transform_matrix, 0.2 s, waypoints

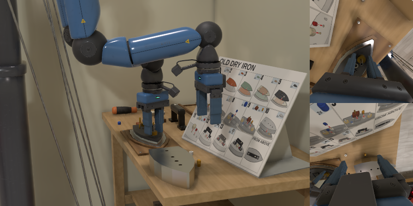R 421 -300 942, 0 0 -100, 0 -100 0, 94. L 317 -82 855, 0 0 -100, -92 -40 0, 34. Base. Camera -77 -1615 1296, 25 94 -22, 97 -26 -3
right matrix: 1.000 0.000 0.000 0.421 0.000 -1.000 0.000 -0.300 0.000 0.000 -1.000 0.942; gripper: 0.094
left matrix: 0.397 -0.918 -0.001 0.317 -0.918 -0.397 0.001 -0.082 -0.002 0.001 -1.000 0.855; gripper: 0.034
base: 0.000 0.000 0.000

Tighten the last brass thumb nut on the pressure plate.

left matrix: 0.401 -0.916 0.001 0.317 -0.916 -0.401 0.003 -0.082 -0.002 -0.002 -1.000 0.854
